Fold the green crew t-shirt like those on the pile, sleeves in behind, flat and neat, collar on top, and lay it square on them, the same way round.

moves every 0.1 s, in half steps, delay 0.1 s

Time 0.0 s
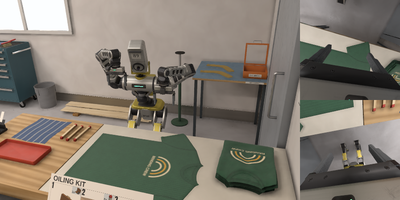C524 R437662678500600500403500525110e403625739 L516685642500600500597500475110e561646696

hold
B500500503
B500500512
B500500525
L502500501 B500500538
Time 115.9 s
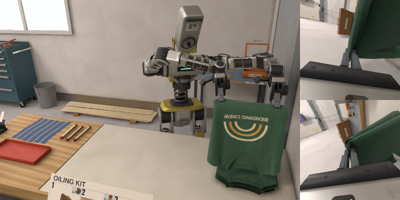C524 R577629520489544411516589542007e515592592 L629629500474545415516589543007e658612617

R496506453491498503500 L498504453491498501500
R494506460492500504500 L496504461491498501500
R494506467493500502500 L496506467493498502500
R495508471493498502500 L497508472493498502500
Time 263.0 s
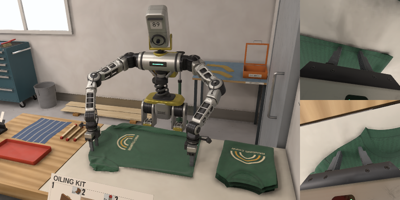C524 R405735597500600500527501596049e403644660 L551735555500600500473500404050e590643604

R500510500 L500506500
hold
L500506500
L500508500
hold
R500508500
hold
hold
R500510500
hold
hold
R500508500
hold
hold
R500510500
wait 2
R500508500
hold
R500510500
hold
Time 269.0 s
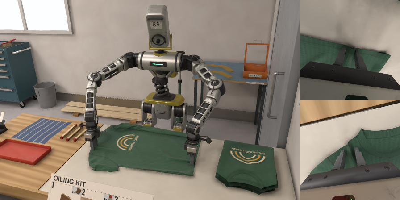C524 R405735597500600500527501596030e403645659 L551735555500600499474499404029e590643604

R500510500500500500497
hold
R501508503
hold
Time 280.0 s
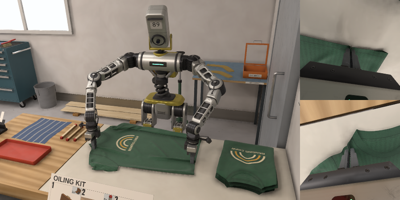C524 R405734597499600500527500596005e403644660 L551735555500600500473500404004e591643604

R501454498496502501500 L499454497497502501500
R501446498496502501500 L499446497495502503500
R499436496496502501500 L499436496495502503500
R502430494496502501500 L499430496495504503500
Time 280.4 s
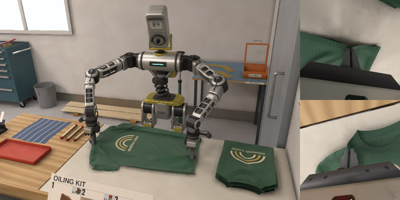C524 R405725596499600497529504596005e399639663 L551725555499600497471497404004e595638604

R502424492496504501500 L497424495495504503500
R500420494493504502500 L498420493493504502500
R499416491488502505500 L497416491489502503500
R497416489484500505500 L497416489484500505500
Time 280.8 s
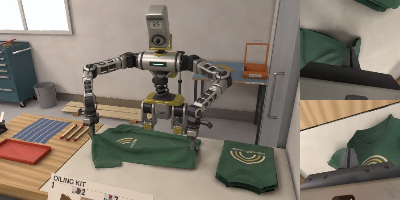C524 R406709595498600492531508595005e395631667 L551709554497600492469492405004e600631606

R498414487479500506500 L497414484479500506500e530462518
R497412484479500506500 L497412482479500506500
R497410482479500506500 L496410480479500508500
R496410480479500508500e493464521 L495410477479500508500
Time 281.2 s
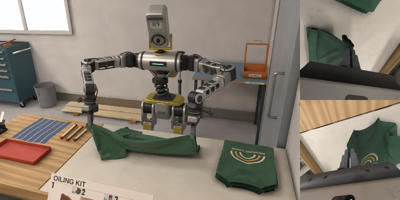C524 R405690592493597478530523593005e392623673 L550690551493597479469478407004e606623610

R497410478479500508500 L496410473479500506500
R497410476479500506500 L494410473479500506500e513472513
R495410475479500506500 L495410471479500508500
R493412475479500508500 L495412471479500508500
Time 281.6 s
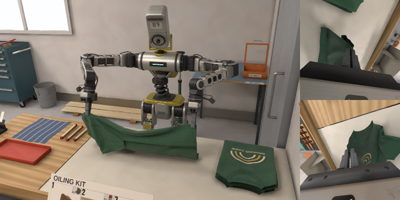C524 R404671587489592463529539588005e391617677 L549671545489593464471462412004e610618613

R494414473479500508500 L495416469479500508500
R495416471479500506500 L494416467477500507500
R495420471479500506500 L495420465477500507500
R495426471479500508500 L493424464477500507500
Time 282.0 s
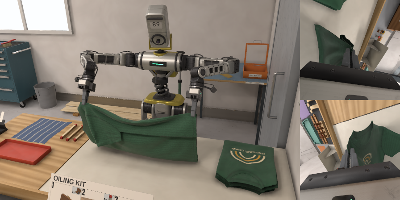C524 R403652582484585449526553580005e391612679 L548653539483585450473447419004e611614614

R493430468479500508500 L493430464479500508500
R493434468477500507500 L493434464477500507500e496484501
R493436464474500508500 L491436462474500508500e496484501
R491438462472500510500 L491438457472500508500
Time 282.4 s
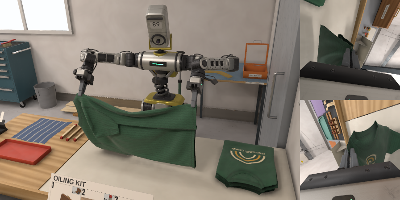C524 R402637575480574436523567571005e392609678 L546637531479574437477433429004e610611614

R489440455472500510500 L490440453470500509500
R489442450470500509500 L489442448470500509500
R488444446470500509500 L486444445470500509500
R487444443470500509500e512494476 L487444443470500509500
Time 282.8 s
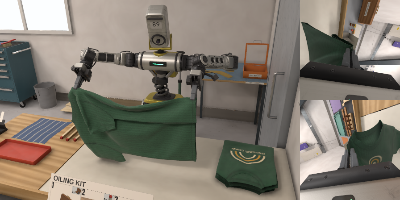C524 R400624566476558422518581555005e393608676 L544624521475558423481419445004e608610613

R486446439472500510500e516494469 L486446439469500511500
R485448436471502512500e519496466 L487446435469500511500
R484450432469502511500e523500461 L484450432470498509500
R483452429470500509500 L484452432472498510500
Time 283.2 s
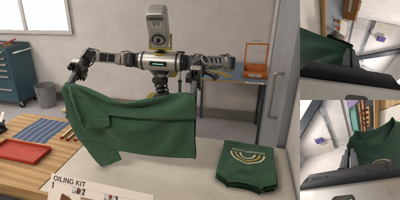C524 R397612553472538412512592537005e396607669 L541612508471538412488407464004e602610609

R482456431472500510500 L484456432472500510500
R483460434472500508500 L485460434472500510500
R485466441477500507500 L485466441474500508500
R486472447479500508500 L487472448479500506500
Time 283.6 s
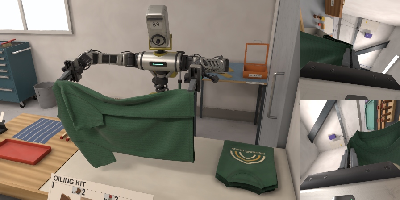C524 R394602538470517406506598516005e403608659 L538603493470517406494402484004e592611604

R489478456481500507500 L491478457484500505500
R491484463486500504500 L493484464486500506500
R494488473491500503500 L496488473488498505500
R495490482493500502500 L498490480493498502500
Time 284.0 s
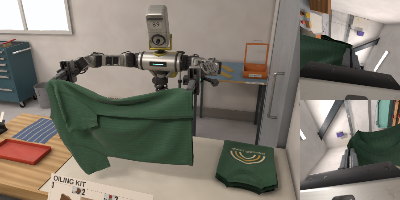C524 R391598528470504405501600504005e411610651 L535598484469504405498400496004e581612600

L499494489496500501500
R498498499497502501500
R500500500
hold
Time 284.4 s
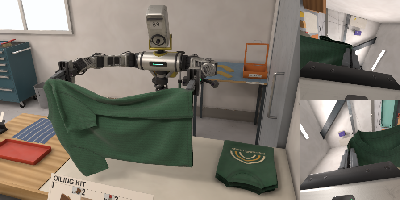C524 R391597525469501405500600500005e413611648 L535597481469500405499400500004e577612599

hold
hold
hold
hold
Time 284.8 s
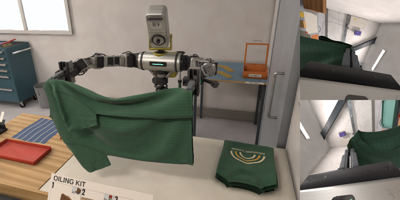C524 R391597525469500405500600500005e413611648 L535597481469500405499400500004e577612599

hold
hold
hold
hold
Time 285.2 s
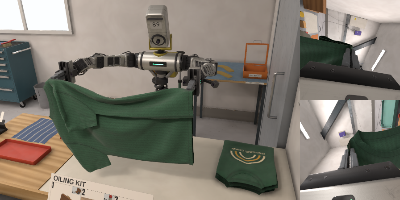C524 R391597525469500405500600500005e413611648 L535597481469500405499400500004e577612599

hold
hold
hold
hold
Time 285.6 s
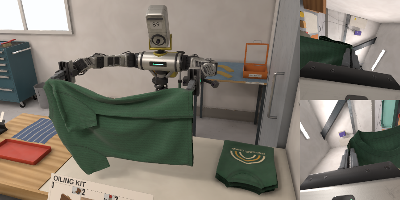C524 R391597525469500405500600500005e414611648 L535597481469500405499400500004e577612599

hold
hold
hold
hold
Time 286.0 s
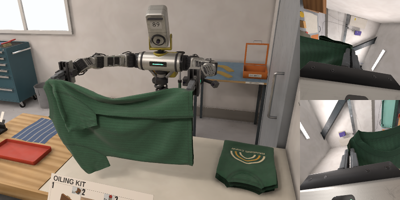C524 R391597525469500405500600500005e413611648 L535597481469500405499400500004e577612599

hold
hold
hold
hold
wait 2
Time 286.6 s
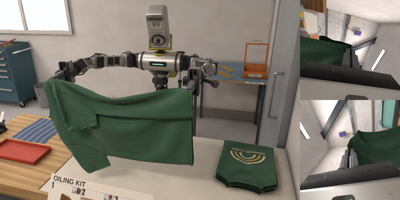C524 R391597525469500405500600500005e413611648 L535597481469500405499400500004e577612599

hold
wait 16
R502504507501500498500 L502504507502500501500
R504508514503500499500 L505508512504500499500e522494503
R505514518507500498500 L507514519507500498500
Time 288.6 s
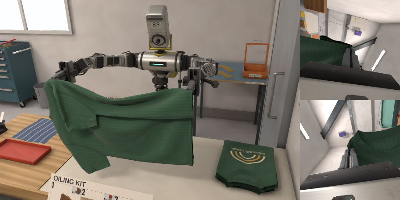C524 R391597526469501405501600501005e413611649 L535598482469501405499400499004e578612600

R507520523509500497500 L507518525507500498500
R510528533509500497500 L509528530509500497500
R511532537512500495500 L512532535512500495500
R513538544514500496500 L513536544516500497500
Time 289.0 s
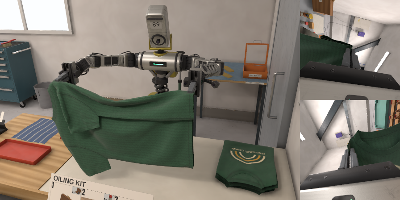C524 R393602532469508405503600507005e407612654 L537603487469508405497400493004e586613601

R516542549516500495500 L516542549516500495500
R518550556519500493500 L518550554519500493500e555502524
R518554561519500493500 L519556559521500494500e553500525
R518556562521500494500e471500545 L518556561521500494500
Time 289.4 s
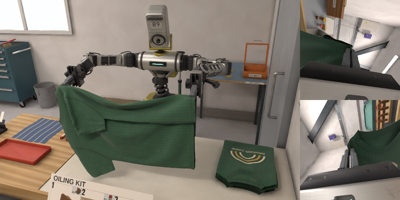C524 R396612543470521407507598520005e399613663 L540612498470521407493402480004e598614606

R518558561521500492500e476498543 L518558561521500494500
R518558561521500492500 L516558560521500492500
R516560562521500494500 L516560560523500493500
R516558562519500493500 L516558560521500494500
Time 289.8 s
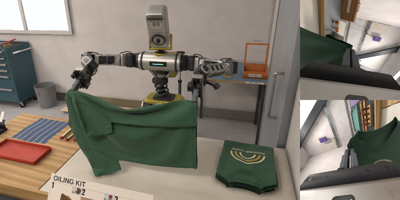C524 R400624556471536411511593534005e394613672 L544624511472536411489407466004e608616611

R516558562516500495500 L516560560518500495500
R516558560514500494500 L516560560516500495500
R516560560514500494500 L516560560514500494500
R516562560514500494500 L515560559514502496500
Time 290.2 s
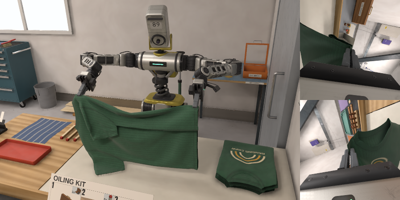C524 R403637570473547416515588545005e389616681 L548637524474548416486412454004e615619617

R516560560514500496500 L515560557514500496500e529508528
R516560560516500497500 L517562558516500495500e525506527
R516562560516500495495 L516562560516500495500e523506526
R516564560514500494500 L515564559514500496500
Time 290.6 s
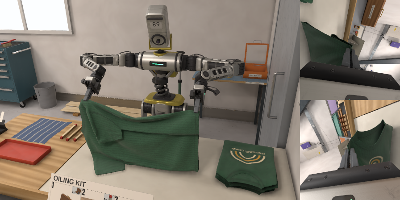C524 R407650583474557422518582554005e387619688 L551650537475557422483418445004e621621623

R515562559514500496500 L515562559514500496500
R514564561514500496500 L516564560516500495500
R516562560514500494500 L517562558514500494500
R516564560514500494500e497506528 L515564557514500494500
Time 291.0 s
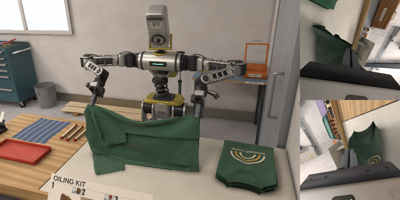C524 R410664596477565428520576562004e385623696 L554664550477566428480425437004e626623629

R516564560514500494500 L515564559514500496500
R515564559514500496500 L516564560514500496500
R515564559516500497500 L516564560516500497500
R516564560516500497500 L515564557516500495500
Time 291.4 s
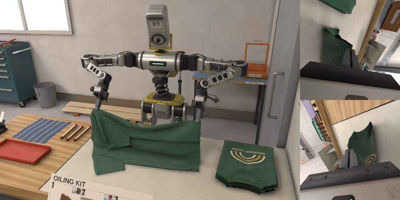C524 R414677609479573435523568569004e385625702 L558677563479573435478432430004e630625634

R516564560514500494500 L515564557514500494500
R516564560514500494500 L515564559514500496500
R515564559514500496500 L516566560514500496500
R515564559514500496500 L516566560514500496500
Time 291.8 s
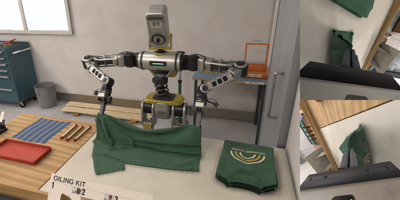C524 R417691621482580443525560576004e385628707 L561691575482580443476441423004e632627639

R516564560514500496500 L516564560514500494500
R516566560514500494500 L515564559514500494500
R515566557514500494500 L515566557514500496500
R515566557514500496500 L515566559514500496500
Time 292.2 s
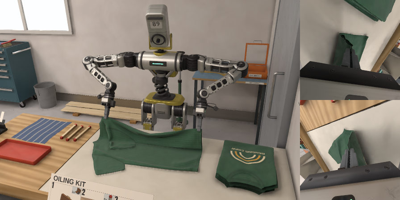C524 R420705634485586452527551582004e385630711 L564705588485586452474450418004e633629641

R515564557514500496500 L517564558514500496500
R514560555512500495500 L514560555514500496500
R513556550512500495500 L514556549512500495500
R511550544509500497500 L511550544509500497500
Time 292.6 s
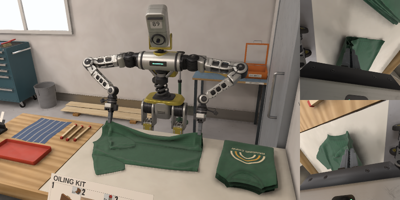C524 R423718646487591460528542586004e385633712 L567719600487591460473458413004e633630641

R511544537509500497500 L511544539509500497500
R509534530507500498500 L509536530508500496500
R507528525507500498500 L507528525507500498500
R504522520 L504520520
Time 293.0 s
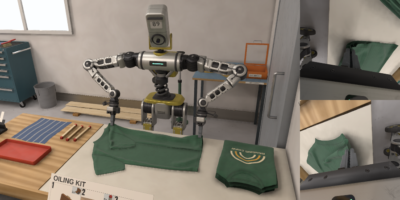C524 R425727653489593465529537588004e386636711 L570727608490593466472464411004e632633639

R504516514504500499500 L502514513504500499500
R502508507503500499500 L502508507
hold
hold
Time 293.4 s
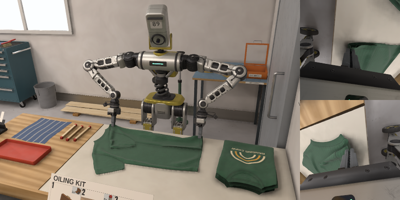C524 R426730656490594467529534589004e386637711 L570730610490594468472467410004e631634639

hold
R501500503503500499500 L501502503503500499500
R500502506506500500500 L503504505504502499500
R501504509509500499500 L504504508507502498500
R503506511509500497500 L505504510509500497500
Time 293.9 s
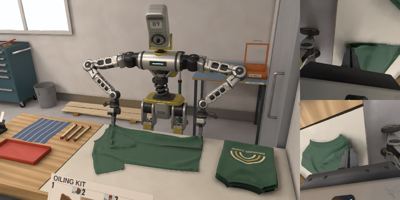C524 R426730657490595469529532590004e386637711 L570730611490595470471468410004e631634639

R502506513509500497500 L503506511509500497500
R502506513509500497500 L503506511509500497500
R502506513509500497500 L505506512509500497500
R503506511511500497500 L505506510509500497500
